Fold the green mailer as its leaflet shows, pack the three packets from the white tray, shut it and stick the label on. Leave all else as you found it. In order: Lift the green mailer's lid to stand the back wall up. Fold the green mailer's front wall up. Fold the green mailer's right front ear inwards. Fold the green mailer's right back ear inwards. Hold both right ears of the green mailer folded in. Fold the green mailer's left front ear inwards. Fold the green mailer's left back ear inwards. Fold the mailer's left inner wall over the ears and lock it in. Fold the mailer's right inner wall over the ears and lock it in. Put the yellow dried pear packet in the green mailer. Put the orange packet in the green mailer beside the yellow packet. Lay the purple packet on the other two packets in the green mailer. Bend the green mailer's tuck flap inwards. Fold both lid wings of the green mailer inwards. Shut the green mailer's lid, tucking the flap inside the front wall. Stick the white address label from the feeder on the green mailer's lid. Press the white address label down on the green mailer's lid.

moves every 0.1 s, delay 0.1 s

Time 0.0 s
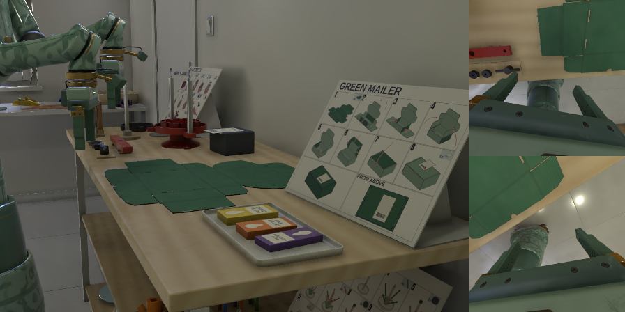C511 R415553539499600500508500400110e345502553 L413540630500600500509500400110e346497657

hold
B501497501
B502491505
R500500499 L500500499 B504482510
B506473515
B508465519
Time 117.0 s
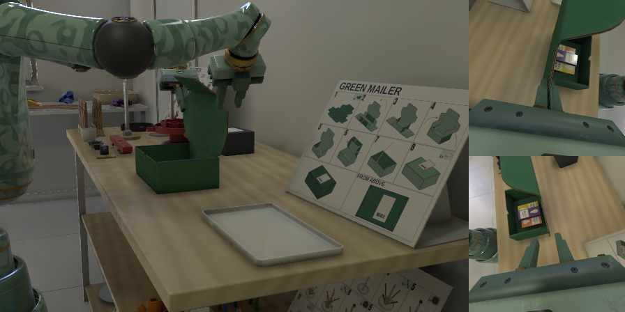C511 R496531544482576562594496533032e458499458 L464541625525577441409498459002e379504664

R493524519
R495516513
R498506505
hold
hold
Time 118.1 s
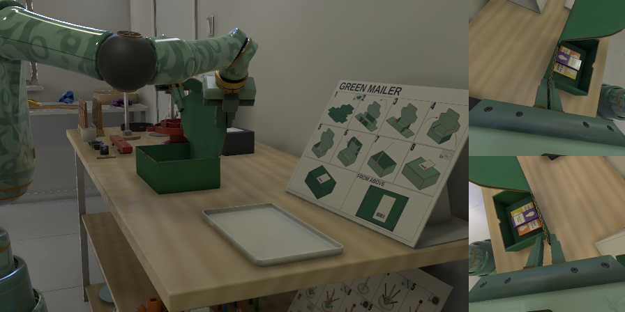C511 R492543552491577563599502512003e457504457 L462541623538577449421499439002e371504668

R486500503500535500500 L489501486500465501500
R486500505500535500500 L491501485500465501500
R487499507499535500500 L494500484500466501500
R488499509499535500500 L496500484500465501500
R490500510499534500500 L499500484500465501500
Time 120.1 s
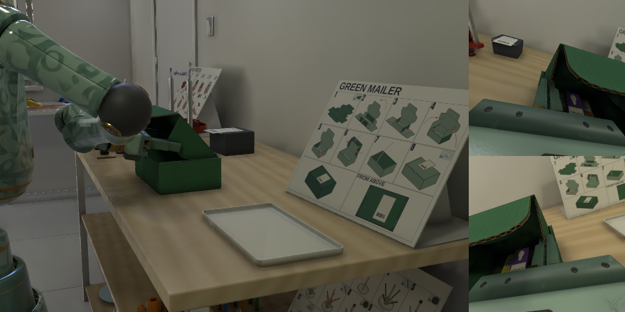C511 R466557554591520536536505407002e453526475 L446556603589519541543497410002e382530649

Le499499501
hold
R500500500500500500500
hold
R501499501
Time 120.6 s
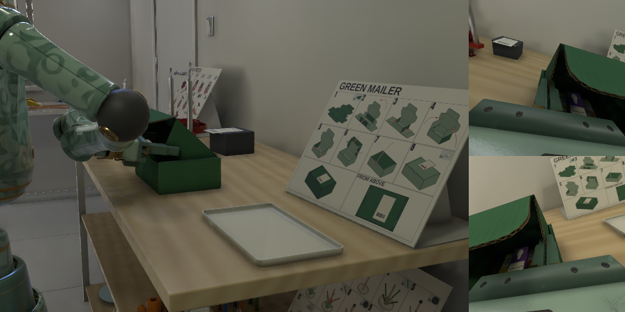C511 R466559554592517536536505407002e452528475 L446557603590516541542497409002e381532648

hold
hold
R500500500500500500500
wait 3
R500500500500500500520
hold
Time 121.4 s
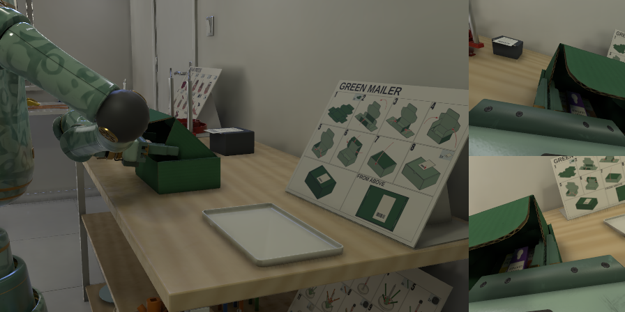C511 R466558554592517536536505407002e452528475 L446557603590516541542497409002e381532648

hold
hold
R498499500500498501500
R487498496498489502500e504488484
R478496489498481501500e503481468
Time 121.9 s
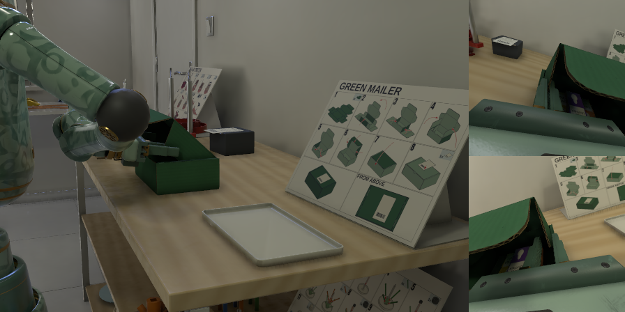C511 R465558554590517539539505408022e452528475 L446557603590516541542496409002e381531648

R482496476499484501500e498480456
R496496468499491501500e493480453
R517494473497499505500 L500503500499500502500
R534491481494505509500
R545487491491508513500
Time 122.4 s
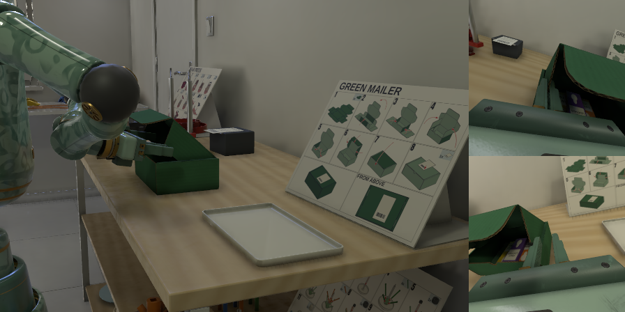C511 R464556542581525553554504416022e452517455 L446557602590517541542496409002e381532649

R548485499488507516500e512457499
R537486507477495516500
R524487512466480516500
R516488512462473516500
R514488512463471516500
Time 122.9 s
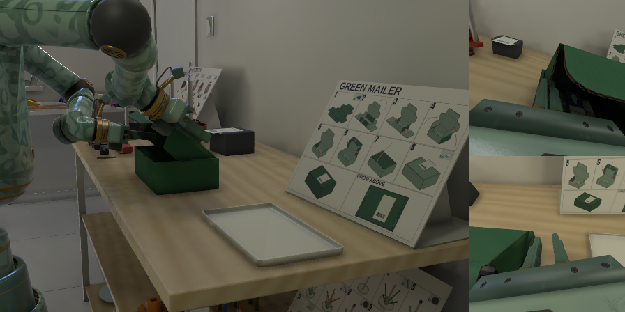C511 R484549544565564541564483425022e457491454 L446557602590517541542496409002e381531648

R510492516469468515500
R507495522477464514500
R505498525483462514500e508500528
R504500527487461515500e511523528
R501503527489460515500e511526536
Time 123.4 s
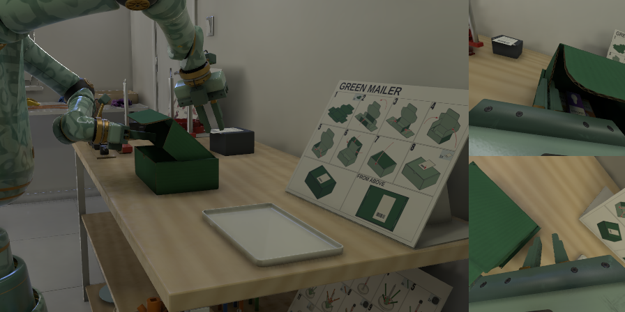C511 R488546553527591532596477482022e460472468 L446557602590517541542496409002e381531648

R500505528490461514500
R497509528493469511500
R492518525497484506500
R490523518
R492522510
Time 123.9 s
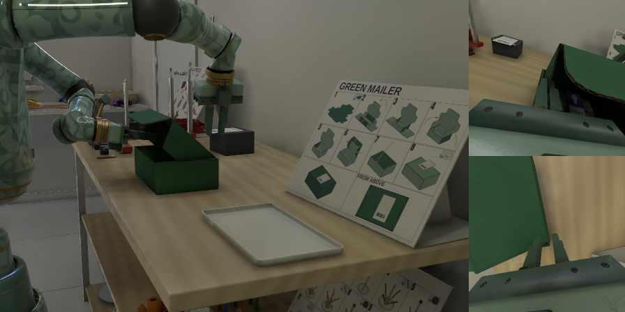C511 R486552569490597522591500540022e464484490 L445557602590517541542496409002e381532648

R495516504
R497508501500500500500
hold
hold
L500500500500500500500
hold
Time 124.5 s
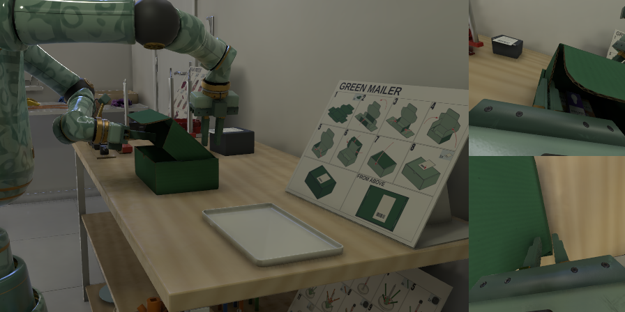C511 R484558571490597522592500540022e464488493 L446557602590517541542496409002e381531648

hold
hold
L500500500500500500520
hold
hold
hold
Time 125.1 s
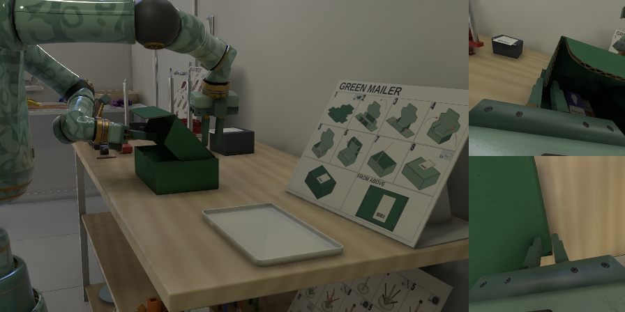C511 R484558571490597522592500540022e464487493 L446557602590517541542496409017e381532648

L499499500
L489499495500507501500e494496509
L475497489500516502500e488488519
L469496498500516501500e479484526
L471496514499510500500e469483530
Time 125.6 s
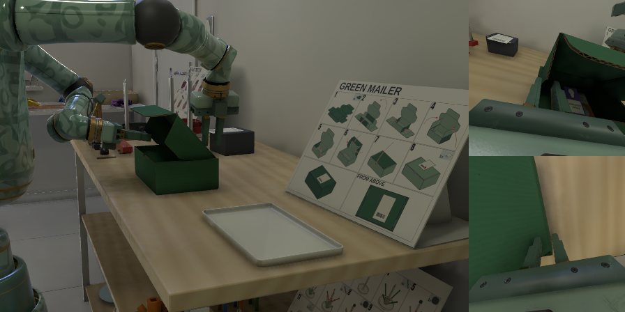C511 R485557571490597523592500540022e464487493 L441557600593518531532496405022e378529652

L486494528499503504500e468480530
L504491536498497509500e479473525
L522488539497493515500e492466520
L532486537496491519500e506459514
L528478523493494524500e514451510
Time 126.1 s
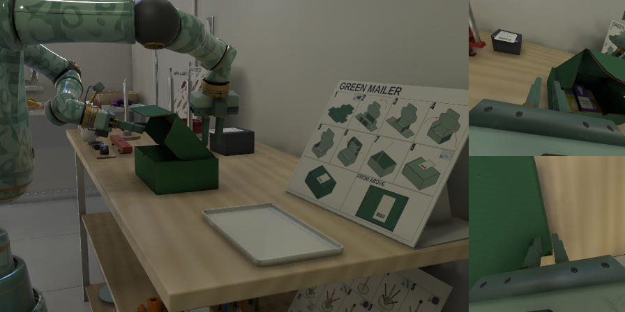C511 R484557571490597522592500540022e464487493 L438553615591531527529496404022e366516666

L516468505488499530500e514444508
L504465489485502532500e514444503
L498467475486502531500
L494471463489501528500
L489479452493499524500
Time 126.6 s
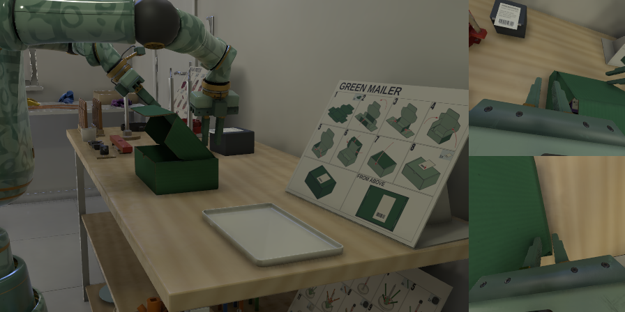C511 R484557571490597522592500540022e464487493 L445538616563576517535493406022e375489668

L488487445496498519500
L491496443499498513500
L494502442501499508500
L496505443502499504500
L498508447502499502500
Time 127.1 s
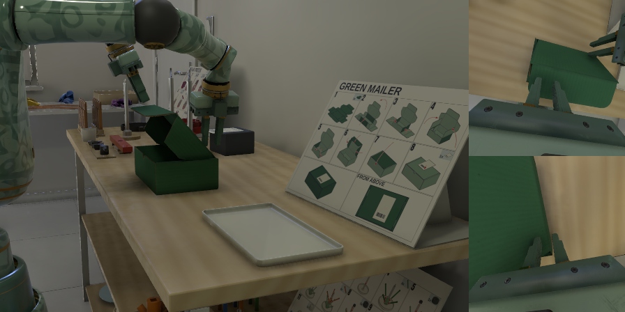C511 R484558571490597522592500540022e464487493 L441532587537592512539497408022e398473649

L500514456502499501500
L501516468
L500511484
hold
hold
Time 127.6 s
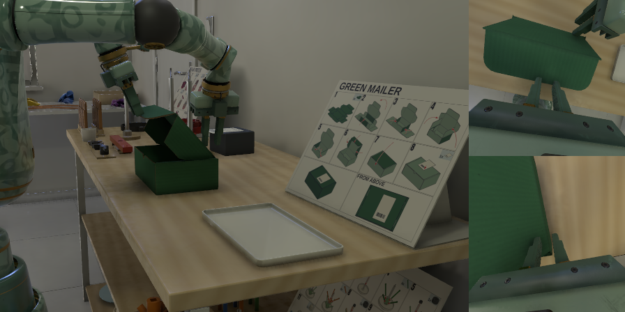C511 R485557571490597523592500540022e464487493 L442538568534593516540501408022e411471628

hold
R501501501 L509498503
L516498505499501501500
R499503501 L510507503e501514504
R497503500 L499517500
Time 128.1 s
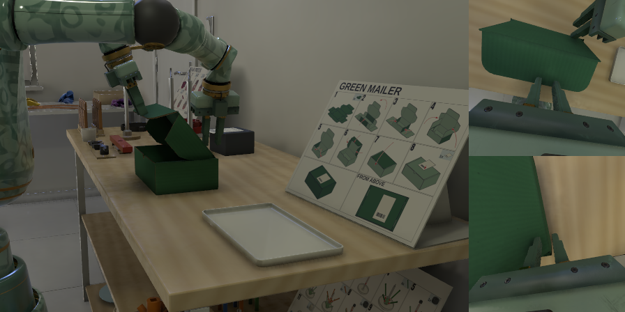C511 R485557571490597522592500540022e463488493 L445537568534593514539500408022e411473629

R496503499500501500500 L495521498
R496503499 L497521499
R496502499 L501522501
R496502499 L506521503
R496503499 L506519503
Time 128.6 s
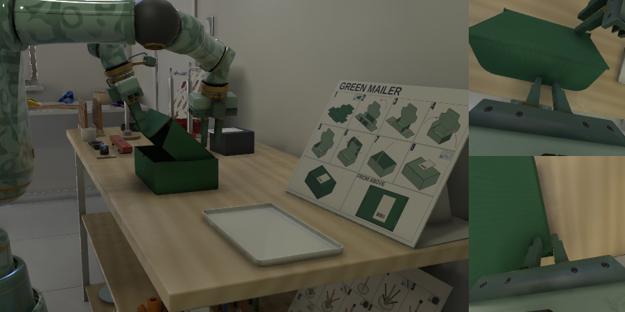C511 R484558571490597523592500539022e464488493 L445548568534593514539500408022e412481629

R496503499 L505517502
R495503498 L502515501
R495504498 L500514500
R494506497 L498514499
R494507497 L497513499
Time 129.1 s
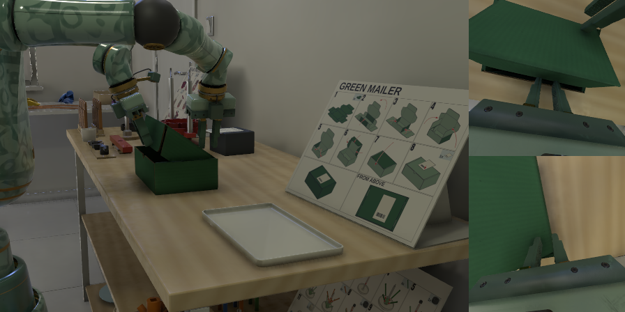C511 R482559570491597523592500539021e464488491 L447557569534593514539500408022e412488629

L498507499
L499502500
hold
hold
R496506498 L500499500500499499532
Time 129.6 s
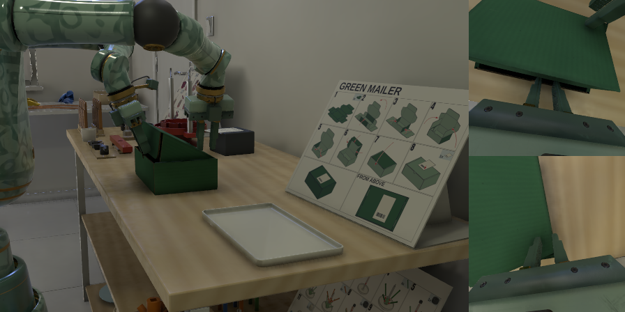C511 R482560570491597523592500539021e464488491 L446561569534593514539500408022e412490629

R495507497
R494508497500501500500 L501499500500500500500
R495508497 L500498500
R495509497 L493494499
R495510497499500501500 L486487500
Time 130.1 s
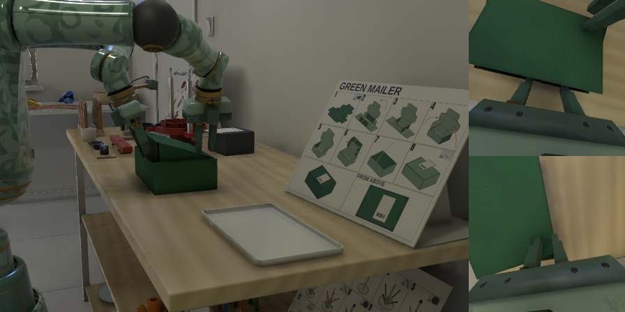C511 R481561569491597524592499538021e464489490 L445561568534593514539499408054e412490629

R495510497 L483475507
R497509498 L483467516501500500500e491474518
R498508498 L491468528504504502500e486477525
R498508498 L501474539506509506500e481484531
L514482551510515509500e478493534
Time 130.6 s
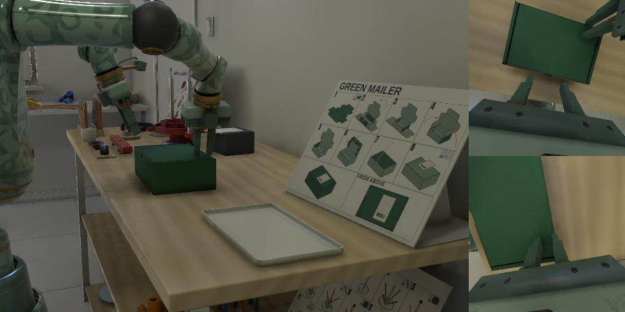C511 R480564569491597523592499538022e464490490 L438550573535593514538500408054e409480636

L524488560513520511500
L529492563514522512500
L530492565515522512500
L529491564515522511500
L529490565514522511500
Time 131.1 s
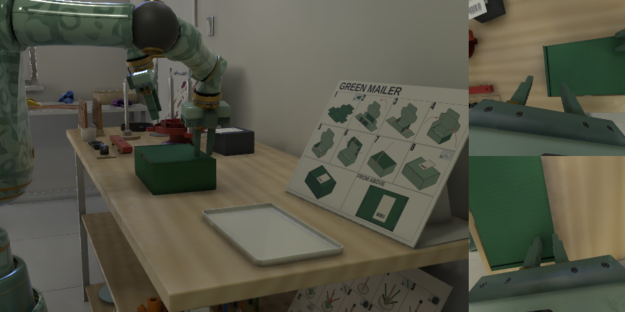C511 R480564569491597523592499538022e464490489 L449542606522594525500526403054e397480651

L529491564514522511500
L530491565515522511500
L531491565515522511500
L531490564515522511500
L531490564515522511500
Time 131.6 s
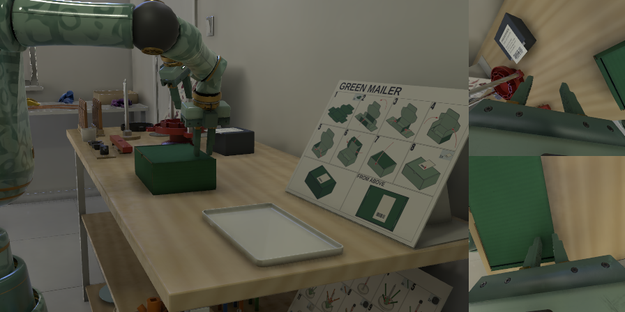C511 R480564569491597523592499538022e464490489 L464537641515590541456543422054e394483655

L530491562515522510500
L527499554513519508500
L522508542510515506500
L515522524506509503500
L508531509
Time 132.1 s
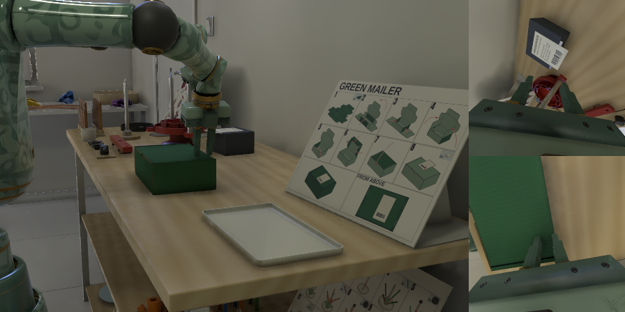C511 R480564569491597523592499538022e464490489 L477536672516582555424546453054e397489652

L504523502
hold
hold
hold
L500500499
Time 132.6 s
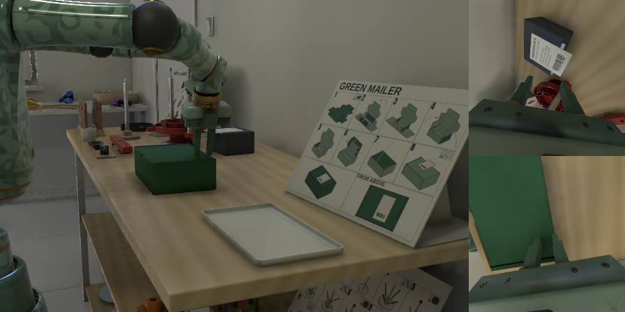C511 R480564569491597523592499538022e464490489 L479545674517581556423546457054e398494650

hold
L501508497
L502522492
L504528492500501500500
L504526499
L504521505
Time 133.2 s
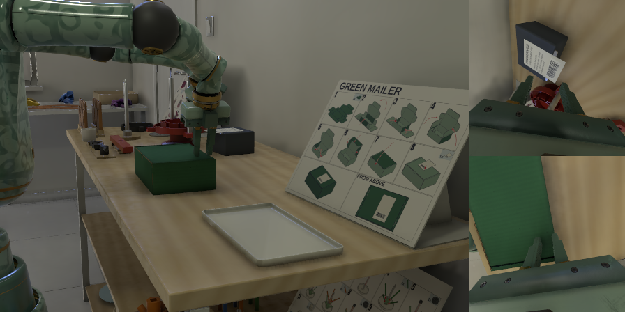C511 R480564569491597524592499538022e464490489 L480552672517581556422546457054e400498648

L503517508
L503513509
L503511507
L502507505
hold
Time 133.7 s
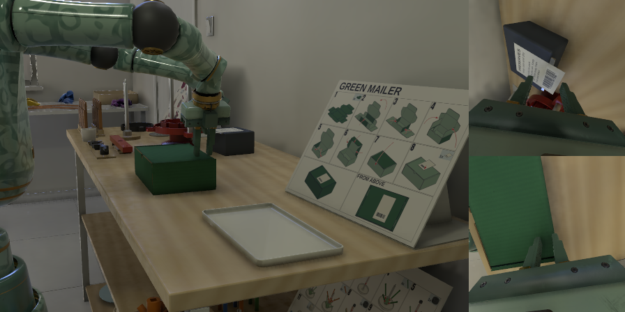C511 R480564569491597523592499538022e464490489 L482561676517581556422546457054e402502644

hold
hold
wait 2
L502499499
hold
L501500499
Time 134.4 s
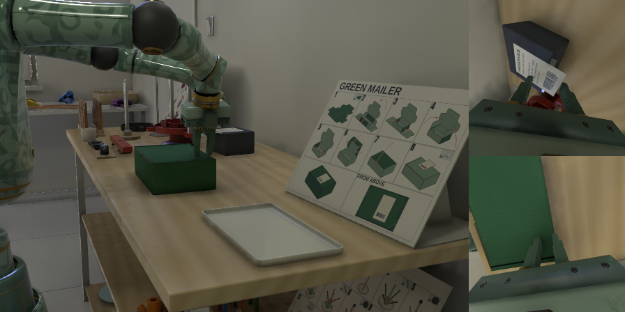C511 R480564569491597523592499538022e464490489 L482562676518581556422547457054e402503644

hold
hold
L500500500500500500460
L500500500500500500460
L501499500500500500464
hold
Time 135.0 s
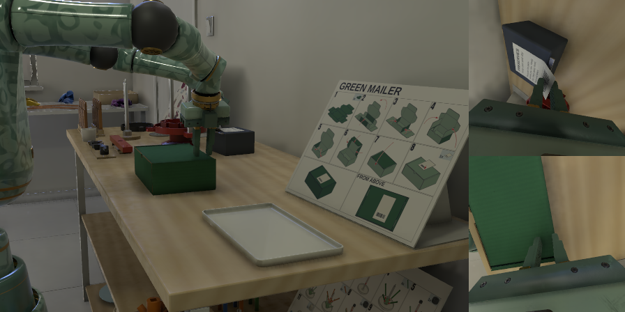C511 R479564569491597524592499538022e464490489 L482560676518581556423547458005e402503644

L498510499
hold
L498509499
L501501501499500502500
L504491503499500501500
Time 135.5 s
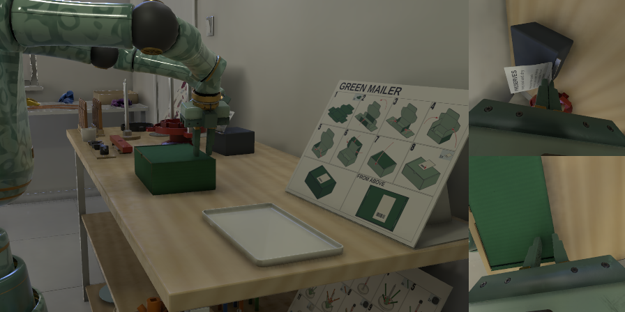C511 R479564569491597524592499538022e464490489 L483559677520579558423549459000e402502644

L507481504500500498500
L509475504502500496500
L508475504503499495500
L508475504502500495500
L507475503502500496500e498486504
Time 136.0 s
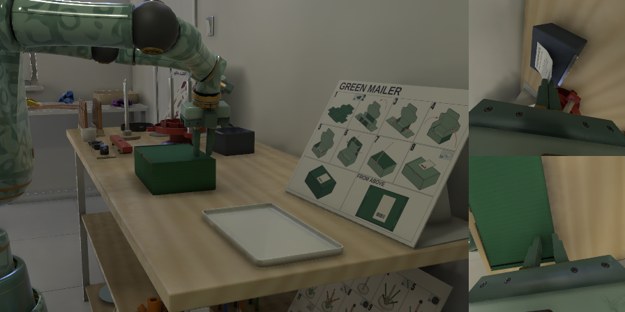C511 R479564569491597523592499538022e464490489 L487548679524576560427555460000e402498645

L505475503502500497500e499485503
L503475501501500498500
L501477500
L500486500
hold
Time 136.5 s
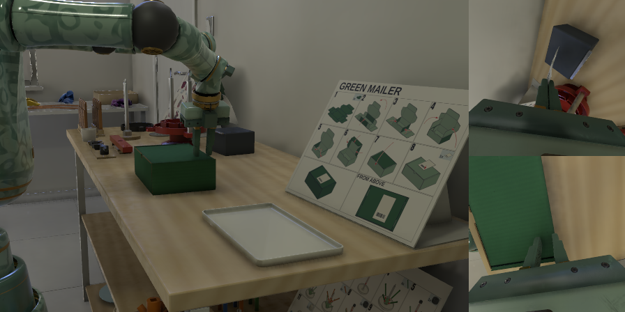C511 R479564569491597523592499538022e464490489 L489535680527574561429559461000e402491647

hold
hold
hold
hold
hold
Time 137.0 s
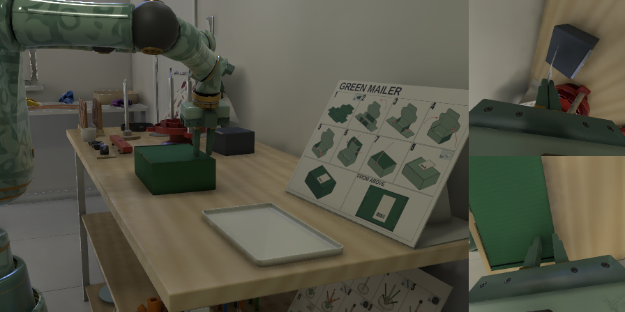C511 R479564569491597523592499538022e464490489 L489535680527574561429558461000e402491647

L501501500
hold
hold
hold
R499505499 L492499477500501499500
R499502500 L484499453501502498500
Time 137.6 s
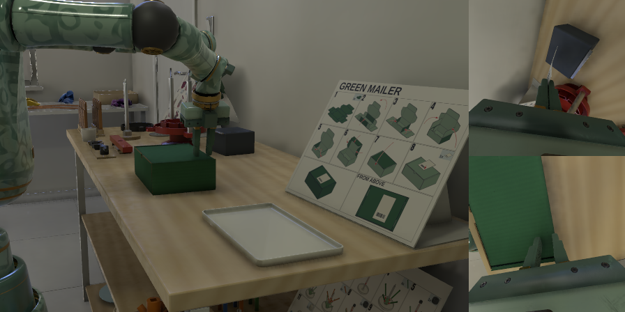C511 R479564569491597523592499538022e464490489 L489535680527574561429558461000e402491647

R499499500 L479498443501502498500
R499497500 L479498443501502499500e497495504
R500494500 L479498444501502499500e502493498
R500493500 L479498443501502499500
R500493500 L479498442500502499500
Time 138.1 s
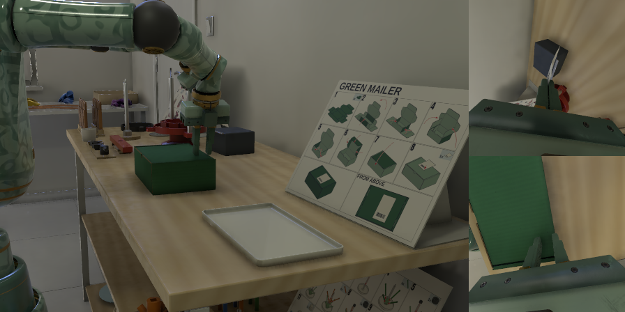C511 R479563569490597523592500538022e464489489 L480535651533572561429562465000e398489651

R499494500 L480499442500502499500
R498494500503500501500 L480498442501502498500
R497494500506500503500 L480498443501502498500
R496495500509501504500 L479498442501502499500
R494495499511501504500 L480498443501502499500
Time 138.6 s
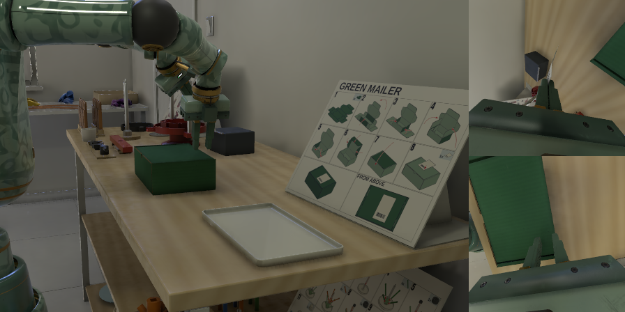C511 R479560569490596526592500538022e464489487 L471534624538570561430565469000e404485643

R494495499512500504500 L481500445501502498500
R494495499512500504500 L481503448501501497500
R494495500512500505500 L484508454501500496500
R494494500512500505500 L487511460501500496500
R494494500512500505500 L488513462502500495500
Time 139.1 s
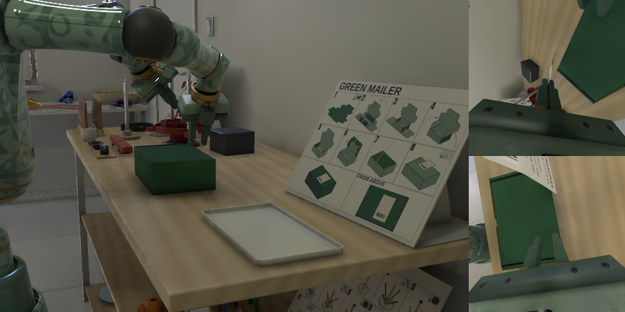C511 R476556568481587546593500537022e463494476 L461535592543566562433569473000e414477623

R495495499511501504500 L488513464502500495500
R496497499507501502500e498504491 L492508477
R498498500503500501500
hold
hold
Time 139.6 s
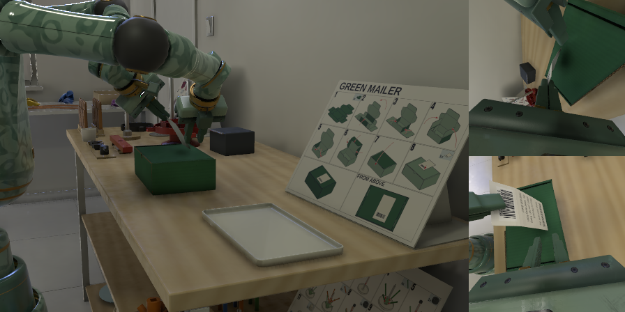C511 R474554568477578559593500537022e462498469 L457540578547561563438574475000e417476607

hold
hold
R499500500 L499499500
R499500499
R499500499 L499499499
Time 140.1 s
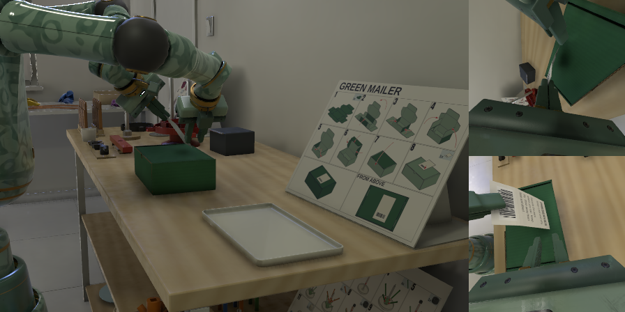C511 R474554568477577559593500537022e461498469 L457540578547562563437574475000e417476607

hold
hold
hold
R498500503 L498510501500500499500
R497501507 L497519502501501497500e502516499
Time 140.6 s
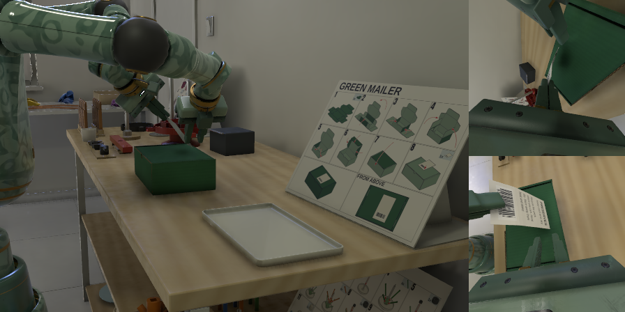C511 R474555568477577559593500537022e461498469 L457541578547562563438574475000e417476607

R497502508 L495521501502501496500
R497502508 L494518499502500495500
R496501508 L493516497502500494500
R496501508 L492515497502500494500
R497501508 L492515497502500495500
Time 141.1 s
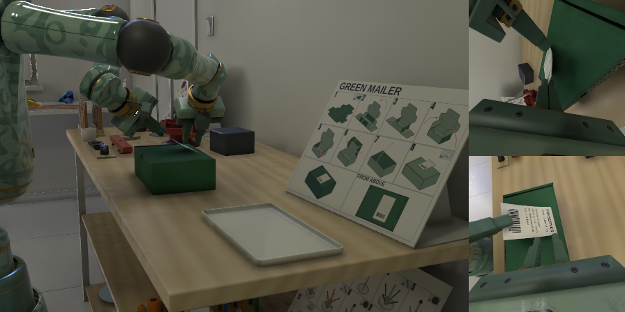C511 R472556572477578559593500537022e462499473 L454551578553555565444580478000e418482603

R497502509 L493516497501500496500e501512489
R496503509 L494515498501500496500e500517494
R496504509 L494513498501500497500e500519498
R496510509 L496507499e500513499
R496516509
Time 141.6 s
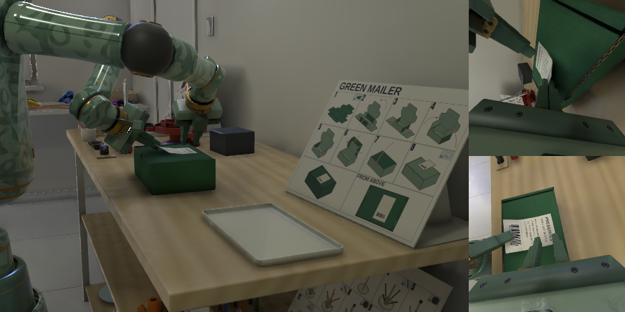C511 R471557577477577559593500537022e462499477 L451558577556549566450584480000e419489599

R497516507
R498513504 L500500500
R499507501
hold
hold
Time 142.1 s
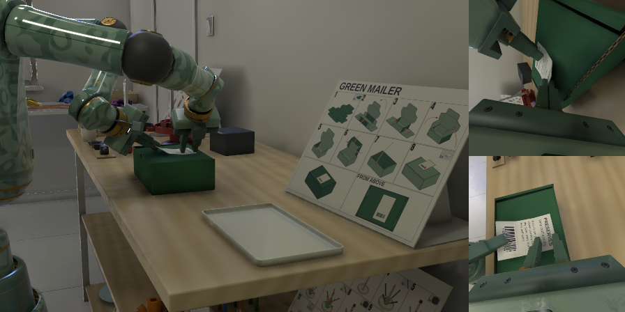C511 R469563580477577559593499537022e462503480 L451559576556549566450584480000e419491599

hold
L499499500500500499512
hold
L500500500
hold
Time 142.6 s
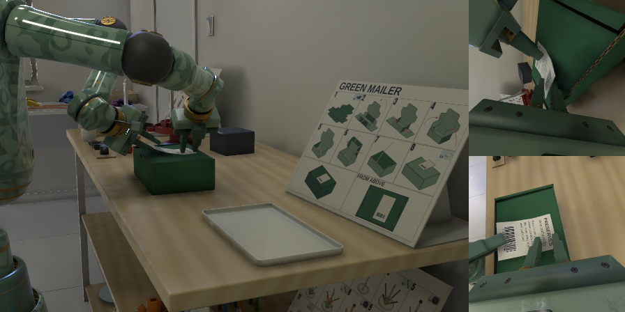C511 R469563580477577560593499537022e462503480 L451559576557548567451585480012e419490598

L500500500500500501500
L497497499498500504500
L493495498497500508500
L489494497495500514500
L487494496492502518500
